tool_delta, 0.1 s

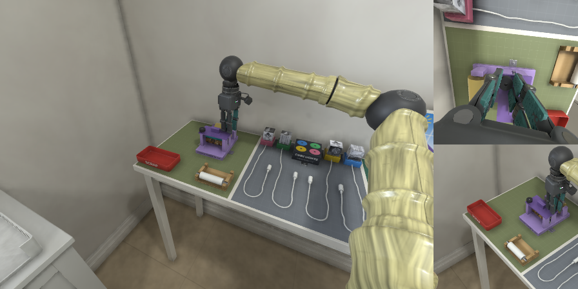R 51 382 699, 0 100 0, -59 0 -80, 23. Base. Head -25 34. Camera 497, 0 56 83, 100 0 0

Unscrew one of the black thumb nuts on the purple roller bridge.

R500501501500500499477 B500500500 E500500
